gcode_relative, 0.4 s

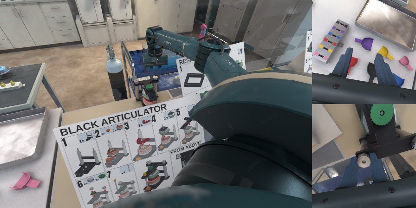R 520 -558 988, -1 0 -100, 62 78 -1, 24. L 541 388 1140, 68 -18 -71, -26 -97 0, 43. Base. Head -49 43. Camera 84 -63 1419, 48 -55 -69, -75 -66 0

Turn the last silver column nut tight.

T1 G91 G1 X-0.4 Y0.1 Z0.0 A-0.3 B-0.5 C-43.6 S18.5
